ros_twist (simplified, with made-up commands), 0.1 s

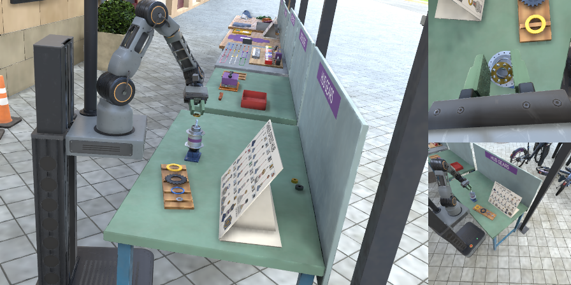R 384 67 1058, 11 -78 -62, -99 -14 0, 31. Base. Camera 227 -1645 1617, 13 92 -37, 99 -9 11

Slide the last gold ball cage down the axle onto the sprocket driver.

twist: {linear: {x: 0.009, y: -0.039, z: -0.032}, angular: {x: 0.00, y: 0.00, z: 0.00}}
gripper: {position: 0.026}
cmd_vel: {linear: {x: 0.000, y: 0.000}, angular: {z: 0.00}}
